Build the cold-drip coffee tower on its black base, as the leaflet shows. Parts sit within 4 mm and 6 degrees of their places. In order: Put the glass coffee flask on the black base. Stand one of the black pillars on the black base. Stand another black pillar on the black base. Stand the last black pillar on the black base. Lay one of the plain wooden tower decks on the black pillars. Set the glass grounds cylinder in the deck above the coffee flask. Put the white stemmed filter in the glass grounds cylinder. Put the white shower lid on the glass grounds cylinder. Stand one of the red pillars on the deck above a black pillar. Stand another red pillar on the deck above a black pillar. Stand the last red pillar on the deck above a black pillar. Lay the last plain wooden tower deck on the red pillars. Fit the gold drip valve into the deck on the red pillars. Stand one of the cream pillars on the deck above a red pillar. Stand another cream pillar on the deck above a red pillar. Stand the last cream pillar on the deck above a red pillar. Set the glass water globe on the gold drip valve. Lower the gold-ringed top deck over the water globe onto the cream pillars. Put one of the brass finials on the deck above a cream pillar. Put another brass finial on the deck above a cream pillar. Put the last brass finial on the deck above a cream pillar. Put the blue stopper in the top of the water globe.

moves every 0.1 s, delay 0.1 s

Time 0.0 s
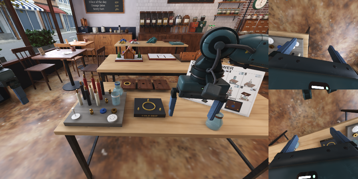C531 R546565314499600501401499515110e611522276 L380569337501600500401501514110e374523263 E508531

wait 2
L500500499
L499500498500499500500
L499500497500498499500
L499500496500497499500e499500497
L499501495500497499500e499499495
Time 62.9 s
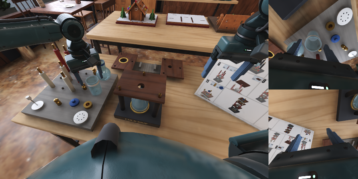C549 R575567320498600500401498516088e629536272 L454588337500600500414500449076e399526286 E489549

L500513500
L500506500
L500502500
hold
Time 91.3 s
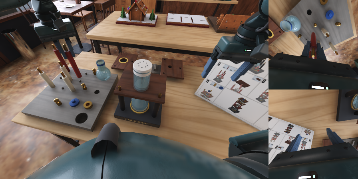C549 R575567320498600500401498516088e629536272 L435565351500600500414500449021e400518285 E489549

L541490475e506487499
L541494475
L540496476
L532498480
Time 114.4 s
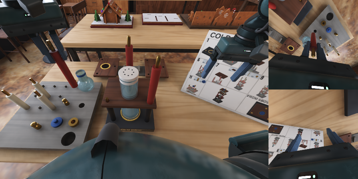C549 R575567320498600500401498516088e629536272 L450547316499600500413499450021e391507272 E489549

L550487478e528480511
L547486479e529481510
L538486483
L528488488
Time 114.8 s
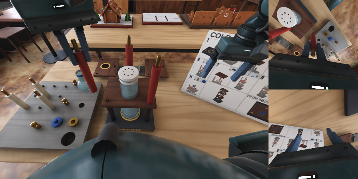C549 R575567320498600500401498516088e629536272 L471541306499600500413499450021e403498276 E489549

L515493494
hold
hold
hold
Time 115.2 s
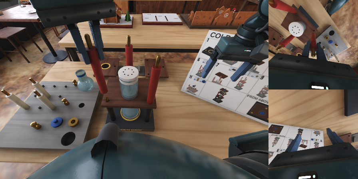C549 R575567320498600500401498516088e629536272 L478538303499600500413499450021e409495278 E489549

hold
L502503495
L504507491
L504510493
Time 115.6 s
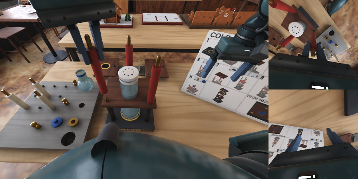C549 R575567320498600500401498516088e629536272 L479538302500600500413500450021e409495278 E489549

L501512497
L500512499
L500512500
L500512500
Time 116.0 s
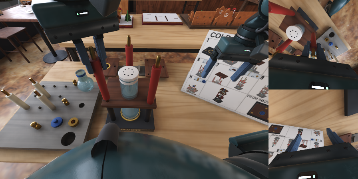C549 R575567320498600500401498516088e629536272 L480543300500600500413500450021e408497279 E489549

L500512500
L500508500
hold
hold
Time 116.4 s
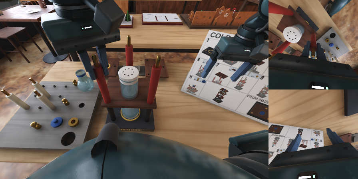C549 R575567320498600500401498516088e629536272 L480547300500600500413500450021e408498280 E489549

L500500500
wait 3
L500500500500500500515
hold
hold
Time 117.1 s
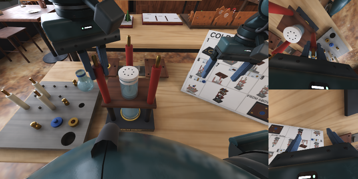C549 R575567320498600500401498516088e629536272 L480547300499600500413500450026e408498280 E489549

hold
R498502503500501500500 L500497500
R492506509500504500500 L500490500
R486511516500508500500 L500482500
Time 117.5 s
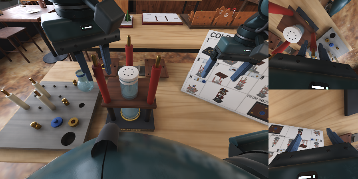C549 R575567320498600500401498517088e629536272 L480547300500600500413500450036e408498280 E489549

R480516523500513500500 L500477500
R478518527500516500500 L499473500
R479517525500517500500 L498468500
R481515522500518500500 L493469499
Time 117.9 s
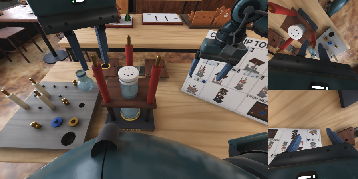C549 R568574329498600500406498534088e624536282 L480537300500600500413500450036e409495278 E489549

R482514521500518500500 L480479497
R483513520500518500500 L466493495
R484512519501518500500 L456506493e464511480
R485512518500517500500 L453514492
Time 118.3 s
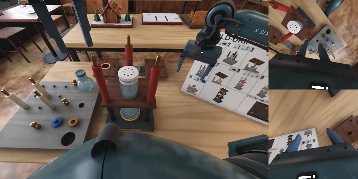C549 R560580339498600499418499557088e618537292 L471528299500600500413500450036e404494273 E489549

R485512518500517500500 L452518491
R485512518500518500500 L452521492
R485511518501518500500e485500515 L453522492
R485512518500518500500 L454523492
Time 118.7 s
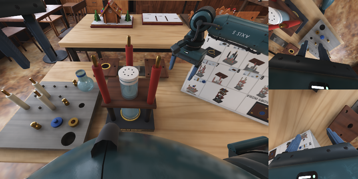C549 R553585346498600499436499577088e612538299 L451535295500600500413500450036e387503263 E489549

R485511518500517500500 L455524492
R485512518500517500500 L455525493
R484512518500518500500 L456525493
R483513520500518500500 L456526492
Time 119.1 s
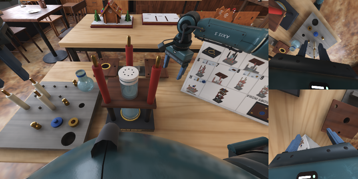C549 R547590354498600499458500591088e605539306 L431546292500600500413500450036e374516250 E489549

R482514521501517500500 L456526492
R481515523501517500500 L456527493
R479516526500518500500 L457527493
R479516526500516500500 L461526493
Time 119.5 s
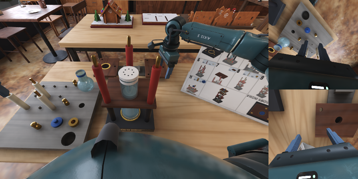C549 R539596363498600500484500599088e595542312 L412557289500600500413500450036e368528234 E489549

R481514522500512500500 L470520495
R486509516501507500500 L480513497
R493505509501503500500 L491506499
hold
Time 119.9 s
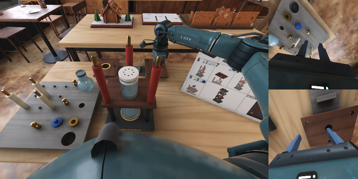C549 R531602373498600500502501600088e584545318 L399566287500600500413500450036e366534223 E489549

hold
hold
L500500500
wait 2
R501504500
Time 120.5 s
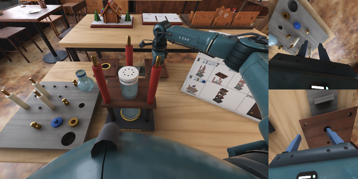C549 R531602373498600500503500600088e583545318 L399567287500600500413500450036e366534223 E489549

R502508500500501500500
R502511500
R501511500
R500511500
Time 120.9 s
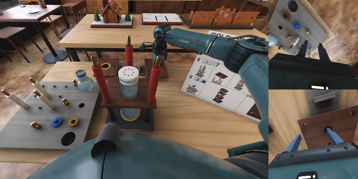C549 R532606374498600500504500600088e583546318 L399567287500600500414500450036e366534223 E489549

R500510500
R500506500
hold
hold
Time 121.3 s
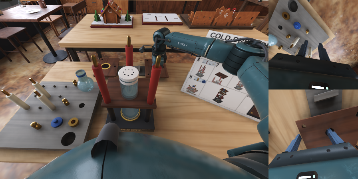C549 R532609374498600500504500600088e583548318 L399567287500600500414500450036e366534223 E489549

R500500500500500500478
hold
hold
hold
hold
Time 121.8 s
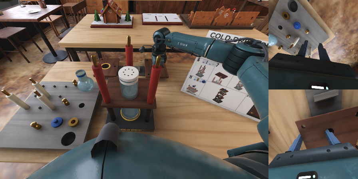C549 R532609374498600500504500600074e583548318 L399567287500600500414500450036e366534223 E489549

hold
R500493500
R500482500
R499467498500499500500
R497455492500497499500
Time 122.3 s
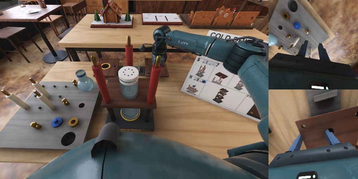C549 R532606373498600500504500600074e583546317 L399567287500600500414500450036e366534223 E489549

R495447488501494500500
R494446484500492500500
R493448481500489500500e505475497
R492449478500487500500e502475498
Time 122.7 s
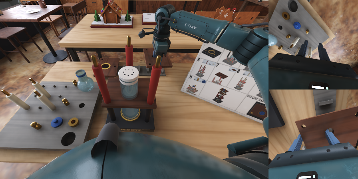C549 R530585369498600500496500600074e585538317 L399567287500600500414500450036e366534223 E489549

R492452477500484500500e502478497
R492455477500482500500
R492459478500481500500e499479497
R492463479500481500500e499474495
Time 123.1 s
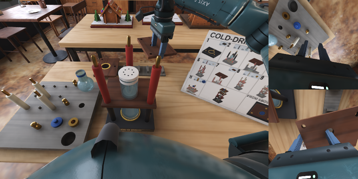C549 R526564359498600500473500596074e586528316 L399567287500600500414500450036e366534223 E489549

R492468480500482500500e499470493
R492470481500482500500e498473493
R493472481500481500500e498475492
R493474481501481500500e499478492
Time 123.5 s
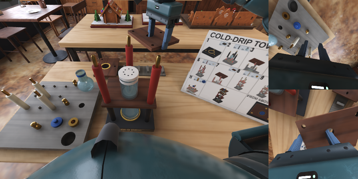C549 R523550350498600500448499585074e586517313 L399567287500600500414500450036e366534223 E489549

R493476481501481500500e498478492
R493477482500481500500e497479492
R493479482500482500500e497479491
R493480481500482500500e498483492
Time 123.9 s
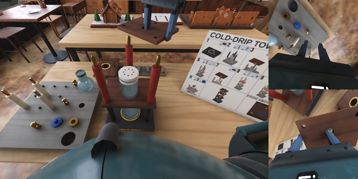C549 R520539342499600500425499567074e585507310 L399567287500600500414500450036e366534223 E489549

R492481480500481501500e497484492
R492482480500481501500e497484491
R492483479500481500500e497487493
R492484478500481500500e497489494
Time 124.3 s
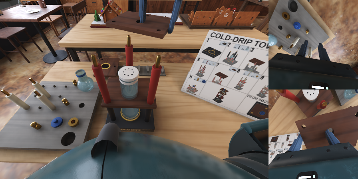C549 R517531333498600500410499543074e584500306 L399567287500600500414500450036e366534223 E489549

R491487476500482500500e497486492
R490490473500482500500e497487491
R489495472500483501500e498492495
R490501474500486501500
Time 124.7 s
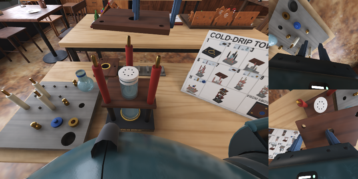C549 R513526323499600500401499517074e582494303 L399567287500600500414500450036e366534223 E489549

R493503481500491500500
R497502491500496500500
hold
hold
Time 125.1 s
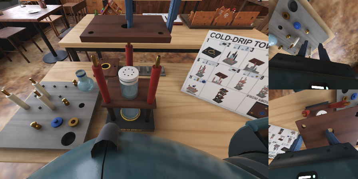C549 R510527315499600500400499502074e581494303 L399567287500600500414500450036e366534223 E489549

hold
hold
R500500491
R500502482500501501500
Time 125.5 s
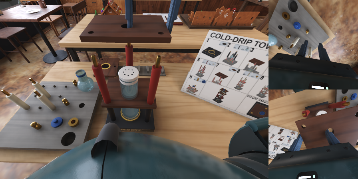C549 R510527315499600500400499502074e581494303 L399567287500600500414500450036e366534223 E489549

R500508482
R500513489
R500510496
hold
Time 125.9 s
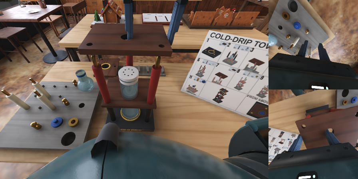C549 R510531308498600500400498503074e583494302 L399567287500600500414500450036e366534223 E489549

hold
hold
R500501499
R500503499
R500504500
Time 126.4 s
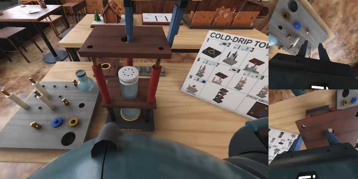C549 R510531308498600500400498503074e583494303 L399567287500600500414500450036e366534223 E489549

R500505500
R500506500
R500506500e501499498
R500505500e501499498
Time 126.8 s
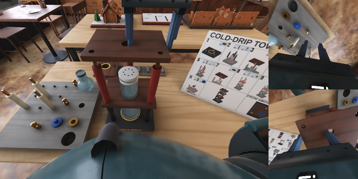C549 R510534308498600500400498503074e584495303 L399567287500600500414500450036e366534223 E489549

R500505499
R500505500
R500505500
R500505500
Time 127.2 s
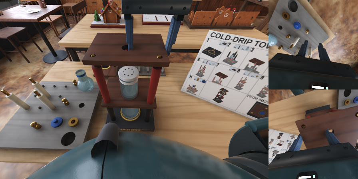C549 R510536308498600500400498503074e584495303 L399566287500600500414500450036e366534223 E489549

R500505500
R500505500
R500506500
R500505500
